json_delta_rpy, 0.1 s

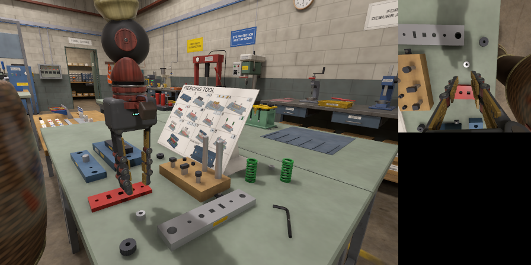R 317 -186 959, 1 1 -100, -96 27 -1, 34. Base. Camera 57 -518 1178, 81 53 -26, 55 -83 2

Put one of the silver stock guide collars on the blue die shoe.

{"arm": {"position": {"x": -3.0, "y": -7.5, "z": -9.3}}}
